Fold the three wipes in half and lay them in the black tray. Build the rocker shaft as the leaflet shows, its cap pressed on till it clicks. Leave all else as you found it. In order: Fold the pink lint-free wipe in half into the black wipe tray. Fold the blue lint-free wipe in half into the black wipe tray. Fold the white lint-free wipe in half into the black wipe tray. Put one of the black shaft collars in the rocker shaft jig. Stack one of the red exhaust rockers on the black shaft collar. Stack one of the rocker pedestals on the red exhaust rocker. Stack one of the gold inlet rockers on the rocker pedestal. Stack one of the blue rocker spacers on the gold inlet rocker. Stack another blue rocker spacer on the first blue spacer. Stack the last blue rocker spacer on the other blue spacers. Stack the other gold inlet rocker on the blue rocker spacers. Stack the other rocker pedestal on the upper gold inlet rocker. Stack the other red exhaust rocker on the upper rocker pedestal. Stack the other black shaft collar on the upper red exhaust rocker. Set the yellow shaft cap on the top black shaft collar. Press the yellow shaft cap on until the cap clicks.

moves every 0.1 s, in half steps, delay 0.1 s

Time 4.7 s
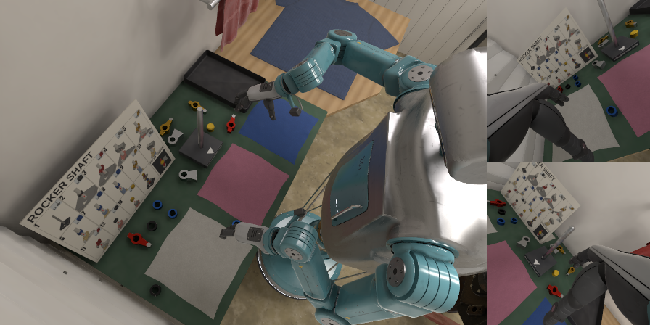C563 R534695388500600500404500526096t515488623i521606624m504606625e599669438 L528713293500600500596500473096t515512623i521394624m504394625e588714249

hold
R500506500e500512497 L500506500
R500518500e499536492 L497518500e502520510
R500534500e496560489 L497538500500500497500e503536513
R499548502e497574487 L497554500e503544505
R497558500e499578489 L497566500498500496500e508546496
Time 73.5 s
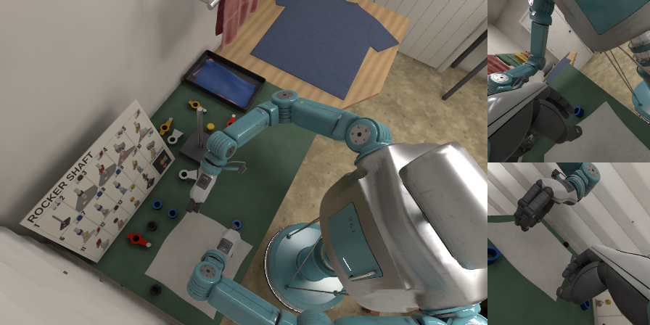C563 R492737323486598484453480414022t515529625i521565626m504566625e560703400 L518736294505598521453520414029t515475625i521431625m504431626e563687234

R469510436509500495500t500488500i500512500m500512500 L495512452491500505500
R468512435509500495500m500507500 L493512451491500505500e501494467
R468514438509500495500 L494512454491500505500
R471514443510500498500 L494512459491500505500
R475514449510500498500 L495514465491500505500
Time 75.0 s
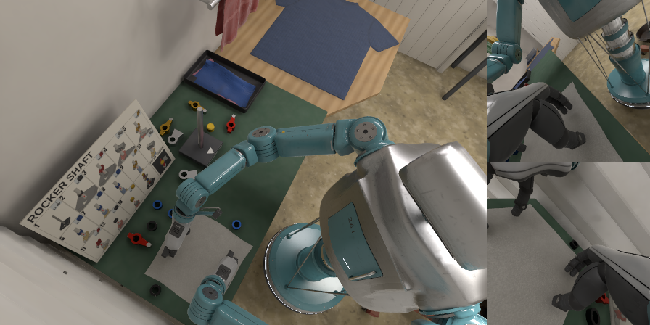C563 R478748296495600502453500412052t515514625i521580626m504580625e542705365 L515748273495600503453500412052t515487625i521420625m504419626e565689223

R500514497 L498512499
R500510497 L500510500
R500506500
hold
hold
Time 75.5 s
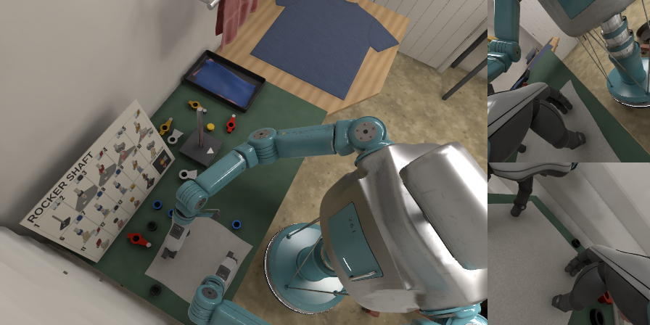C563 R477751295495600502453499412052t515513625i521579626m504580625e542706364 L515751273495600503453500412052t515487625i521420625m504419626e565690224

Rt501508500i500495500m500495500 Lt500494500i500505500m500506500
hold
Rt501507500m500495500 Lt500494500m500506500
Rt500501500i500494500m500495500 Lt500495500i500505500m500506500
Ri500494500m500495500 Lt500495500m500506500
Ri500494500m500495500 L497506497t500495500i500505500m500506500
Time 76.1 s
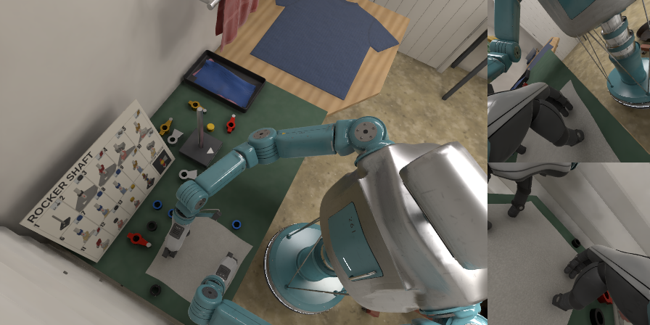C563 R477751295495600502453499412045t515515625i521575626m504573625e542706364 L515751274495600503453500412041t515481625i521422626m504428626e565690224

Ri500493499m500495500 Lt500495500i500501500m500506500
Ri500492499m500495500 L498506499t500494500m500506500
Rm500495500 Lt500493499m500506499
Ri500495500m500495500 Lt500492499m500506499
Ri500496500m500495500 Li500501500m500506500
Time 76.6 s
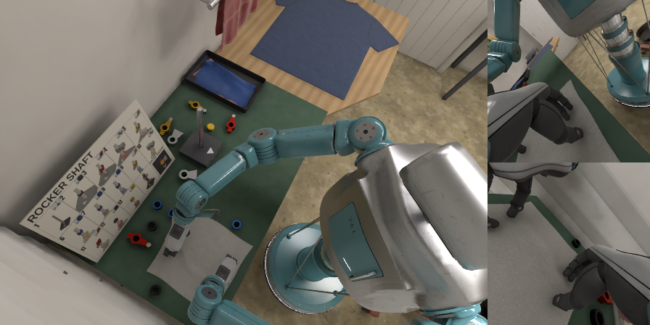C563 R478751295495600502453500412036t514515625i521567625m504565625e542706364 L515751273495600503453500412032t515476625i521422626m504438625e565690225

Ri500496500m500495500 Lt500496500m500505500
Ri500495500m500495500 Lt500496500m500505500
Ri500494500m500495500 Lm500505500
Ri500493500m500495500 Lt500495500m500505500
Ri500492500m500495500 Lm500505500
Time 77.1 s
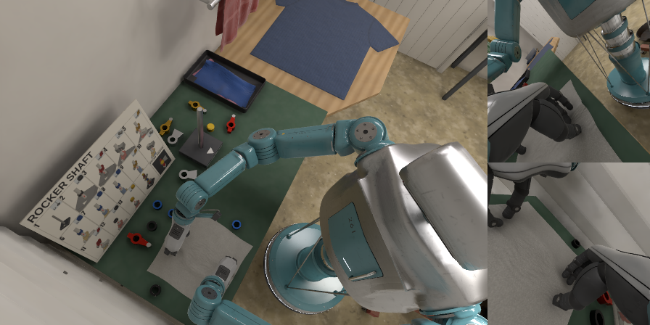C563 R477751295495600502453499412031t514515625i521564626m504557625e542706364 L515751273495600503453500412022t515471625i521421626m504446626e565690225

Ri500491499m500495500 Lt500494500m500506500
Ri500495499m500495500 Lt500493500m500505500
Ri500497498m500494499 Lt500492498i500505499m501502499
Rm500494500 Lt501479493i500514498m501506497
Rt501517497i500486496m500497498 Lt503468486i500521495m501509494
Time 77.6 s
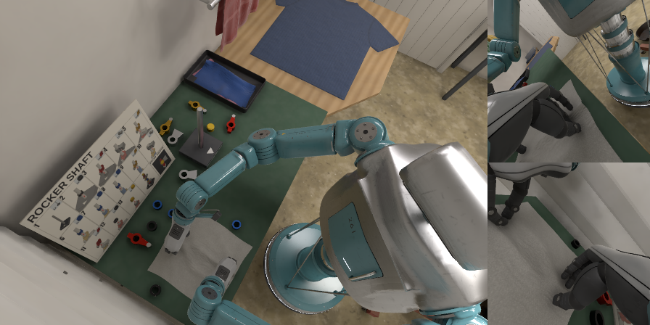C563 R477751295495600501453499412025t515515625i521560626m504549625e542706364 L515751273495600502453500412013t516467625i521425625m504453625e565690224

Rt502529493i499478493m500495496 Lt503471486i499521495m501510495
Rt504536488i498474489m501492494 Lt502482490
Rt503526490i498483492m501492496 Lt501485492
Rt503524491 Li500513496
Rt503525490i498483492m500490496 Lt502484492
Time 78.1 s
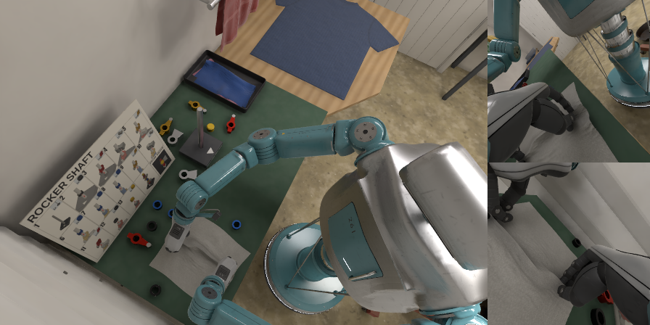C563 R478751295495600502453500412000t515531622i521546623m504546623e542706364 L515751273495600503452500412000t517448619i520435624m505462620e565691225

Rt503527490i498482492 Li500514496
Rt503529489i498482490
Ri497482490
Rt504531488 Lt501484491i499515495
hold
Rt503532487i497482490
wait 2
R500502500 L500500500
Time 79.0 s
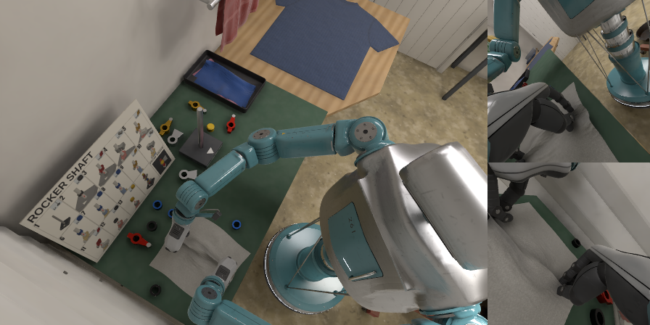C563 R477751295495600502453500412000t515531624i521544624m504545625e542706364 L515751273495600503453500412000t517447619i520434624m505463620e565690225

R500498500 L500496500
R500492500 L497490500
R500484500 L498484499
R497478500 L500478500
R497476500 L500476500
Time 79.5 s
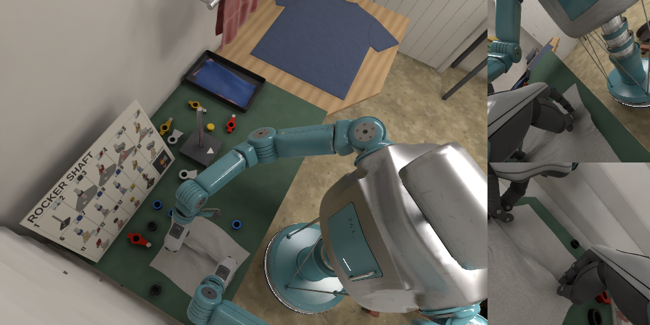C563 R478749295495600502453500412000t515531624i521545624m504545625e542705364 L515749273495600503452500412000t517447619i520434624m505463620e565690224

R498472499 L500474500
R500470500 L502472501
R499466502496498502500 L500466503500498500500e496478489
R499460504493498502500 L500462503
R498454506492498504500 L502454504500496500500
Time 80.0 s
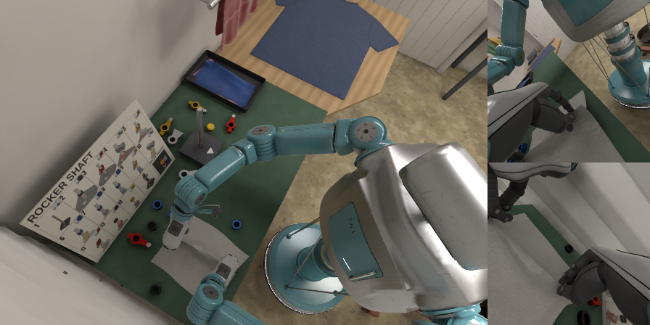C563 R477741295494600500453498412000t515531624i521545624m504545625e541703365 L515741273495600502453500412000t517447619i520434624m505463620e564686221

R499450504492496504500 L504450508
R499448504492496504500 L504448511501498498500
R501446506492496504500 L504448511501498498500
R502450507495496503500 L506448512500496500500
R501450506495496503500 L506452512500496500500
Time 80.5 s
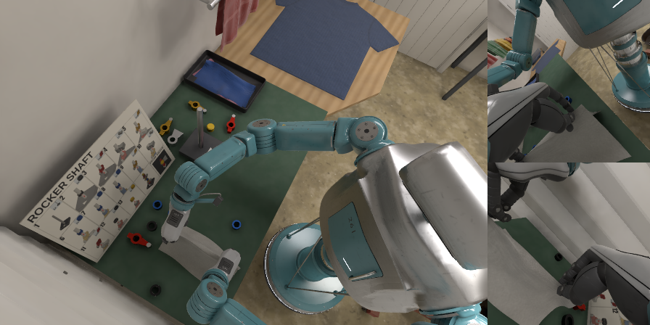C563 R477727296491599493456490411000t515531624i521545624m504545625e540700369 L515728276495600503455500410000t517447619i520434624m505463620e564681219

R501454506492494504500 L506456515500494500500
R501460508490490502500 L506460518500490500500
R504464508490484502500 L511464522500484500500e500478484
R505466507493482502500 L513466526500482500500
R505468507493482502500 L514468530501482498500
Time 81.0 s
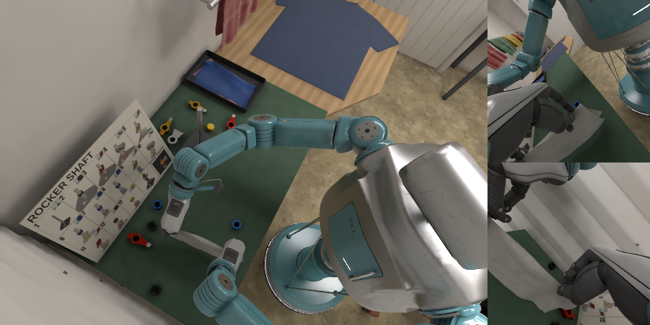C563 R477716298489598485465482408000t515531624i521545624m504545625e539697372 L518717280495600502464500407000t517447619i520434624m505463620e563675216

R505470509492482504500 L517470537501482498500
R505474509492482504500 L517474537500482500500
R507478508493484502500 L516478534500484500500
R506482505494488501500 L513484526500488500500
R505488504496492499500 L510490519500492500500
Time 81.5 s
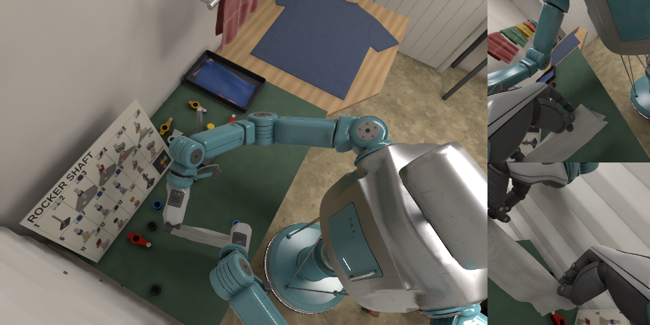C563 R479709300490597477480475405000t515531624i521545624m504545625e539695373 L522710289495600501479500402000t517447619i520434624m505463620e563672215

L506494512
R500498500500498500500 L502498504
R500500500
hold
hold
